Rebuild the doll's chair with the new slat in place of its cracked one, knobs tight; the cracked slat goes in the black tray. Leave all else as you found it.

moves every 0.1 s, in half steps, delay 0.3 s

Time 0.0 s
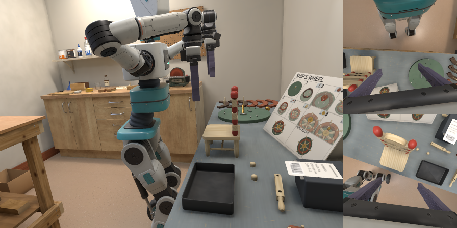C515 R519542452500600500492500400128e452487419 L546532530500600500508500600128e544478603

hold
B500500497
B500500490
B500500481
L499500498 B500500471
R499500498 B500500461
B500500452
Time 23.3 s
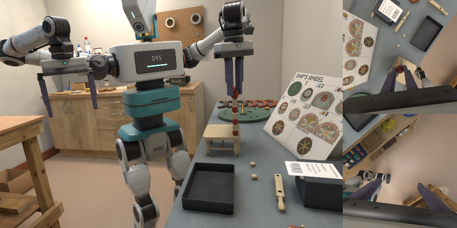C515 R415542430500600500413500450128e350487467 L552541444500600500414500449026e576473516

L500500500500388500500
L500500500500388500500
L500500500500386500500
L500500500500386500500e479472502
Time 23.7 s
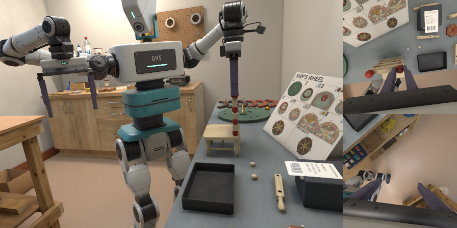C515 R415542430500600500413500450128e350487467 L552541444500600500483500401026e573469516

L500500500500394500510
L500500500500434500500
hold
L500500500500496500500
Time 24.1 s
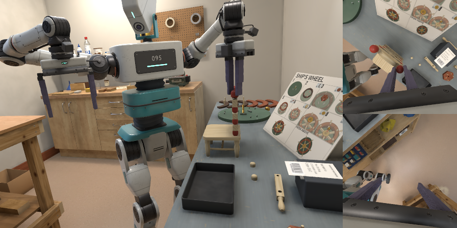C515 R415542430500600500413500450128e350487467 L552541444500600500563500422026e570464517

hold
hold
hold
hold
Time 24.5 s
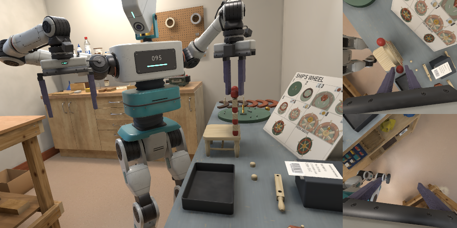C515 R415542430500600500413500450128e350487467 L552541444500600500577500437036e568462517

L500500500500550500500
L500500500500598500500
L500500500500612500500
L500500500500612500500
L500500500499614498500
L500500500499614498500
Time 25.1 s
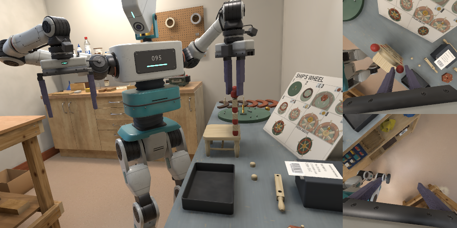C515 R415542430500600500413500450128e350487467 L552541444500600500550500413036e570464517

L500500500500614500500e511516499
L500500500500612500500
L500500500500612500500
L500502500500614500500
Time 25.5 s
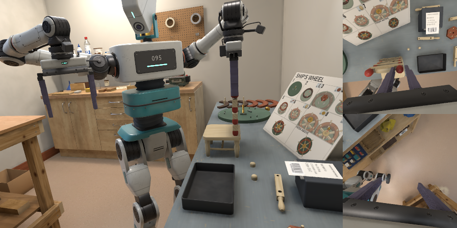C515 R415542430500600500413500450128e350487467 L552541444500600500466500406036e574469516

L500502500500614500500
L500500500500614500500
L500500500500614500500e505512497
L500502500500614500500
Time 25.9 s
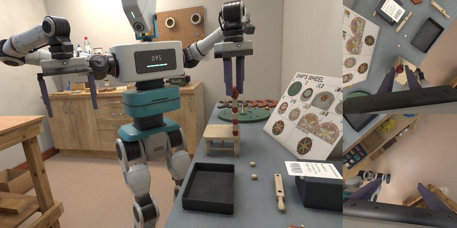C515 R415542430500600500413500450128e350487467 L552541444500600500407500464036e576474516

L500500500500614500500
L500500500500614500500
L500500500500614500500
L500500500500612500500e503510496
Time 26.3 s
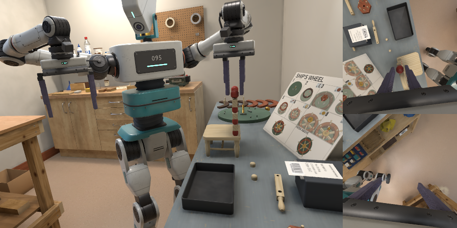C515 R415542430500600500413500450128e350487467 L552541444500600500407500538036e578477515

L500500500500612500500
L500500500500614500500
L500502500500614500500
L500500500499614498500
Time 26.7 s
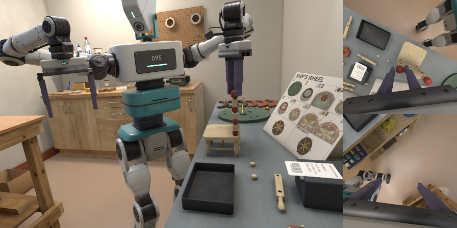C515 R415542430500600500413500450128e350487467 L552541444500600500479500598036e579481514

L500500500499614498500
L500500500502614499500e499506498
L500502500502614499500
L500500500500606500464
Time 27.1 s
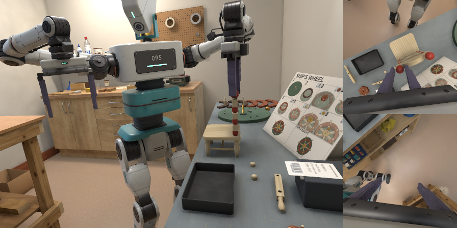C515 R415542430500600500413500450128e350487467 L552541444499600500552500586036e580484513

L500500500500566500500
hold
hold
L500500500500500500500
